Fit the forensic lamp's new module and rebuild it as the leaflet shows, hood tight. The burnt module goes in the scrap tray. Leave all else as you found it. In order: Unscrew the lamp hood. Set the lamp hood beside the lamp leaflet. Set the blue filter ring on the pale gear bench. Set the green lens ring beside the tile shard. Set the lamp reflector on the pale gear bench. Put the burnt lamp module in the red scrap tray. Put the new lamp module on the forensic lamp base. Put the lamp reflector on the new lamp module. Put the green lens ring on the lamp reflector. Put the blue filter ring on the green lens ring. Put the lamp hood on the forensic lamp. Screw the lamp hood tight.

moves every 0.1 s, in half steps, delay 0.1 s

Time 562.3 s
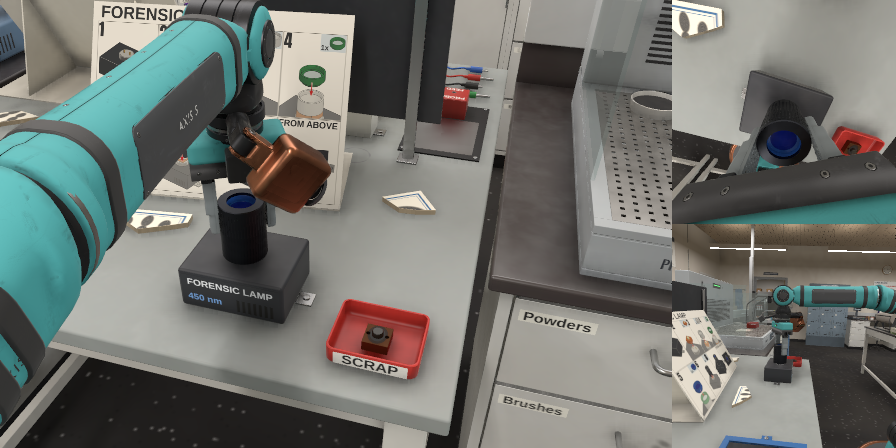C534 R470608415500600500597500524067

hold
hold
hold
R501478498
R501458498
R501436496
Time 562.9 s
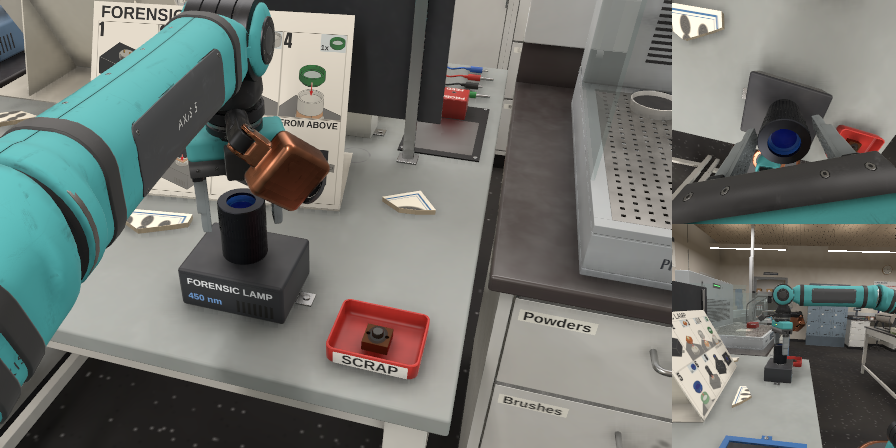C534 R470606415500600500597500522076

R501428496500500500506
R499418497
R501412498500500500512
R499406497
R501408496500500500514
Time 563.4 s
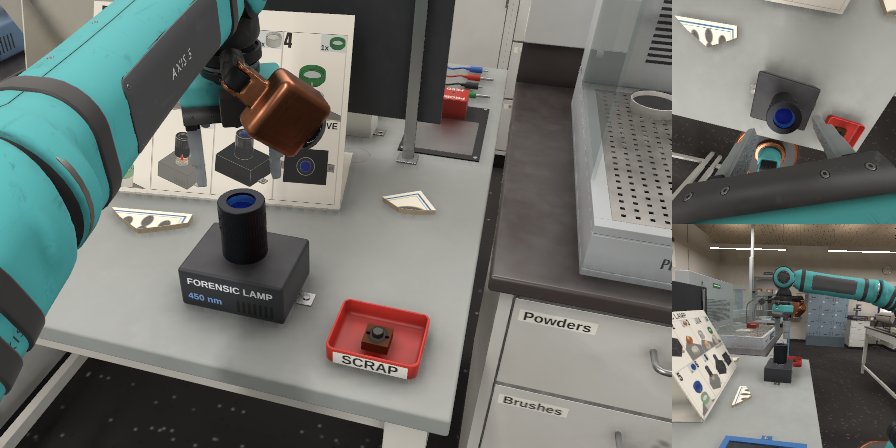C534 R470589416500600500597500522076

R501422496
R499444497
R499468497
hold
hold
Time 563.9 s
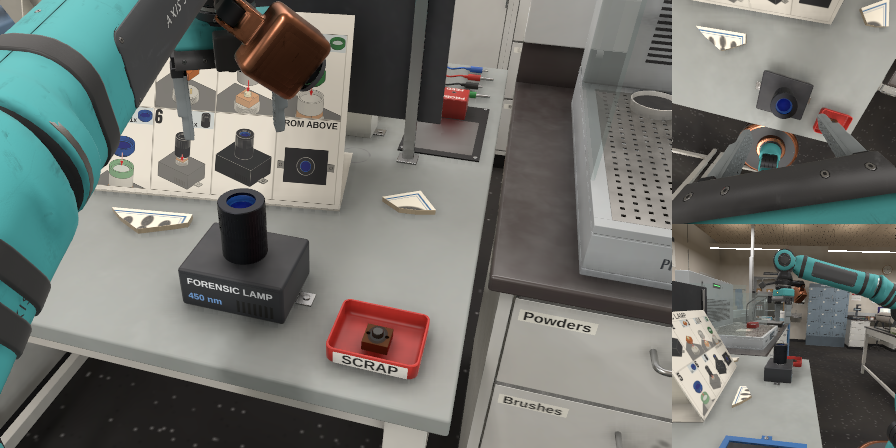C534 R470576415500600500597500522090

hold
hold
hold
hold
hold
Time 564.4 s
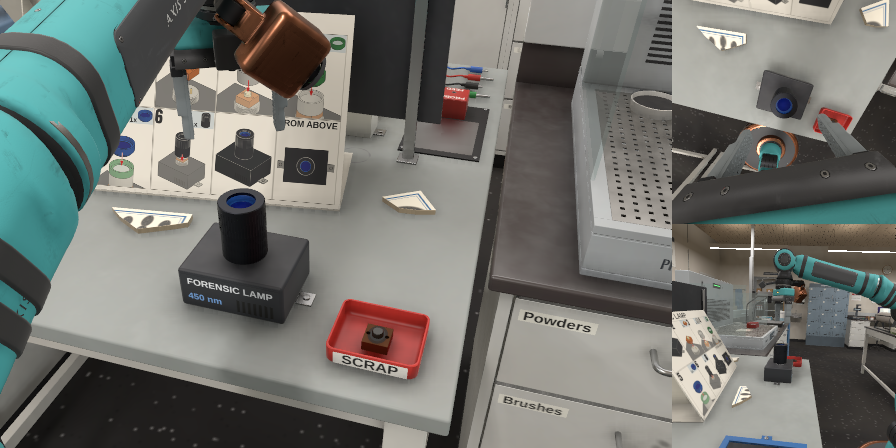C534 R470576415500600500597500522090

hold
hold
hold
hold
hold
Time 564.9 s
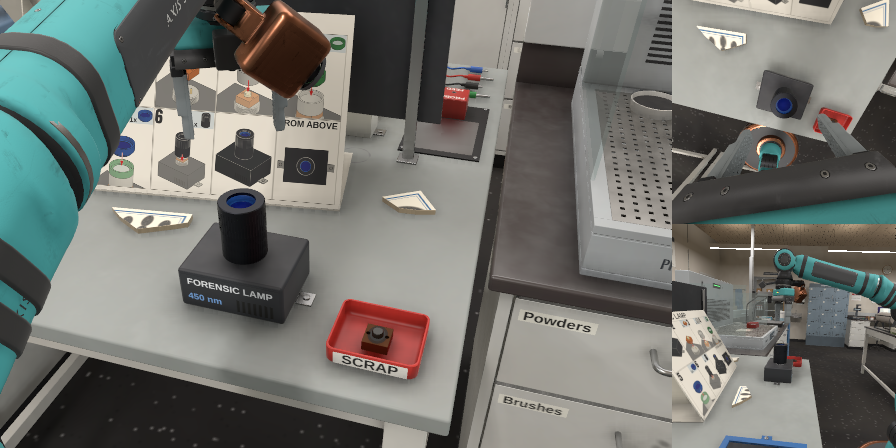C534 R470576415500600500597500522090

done
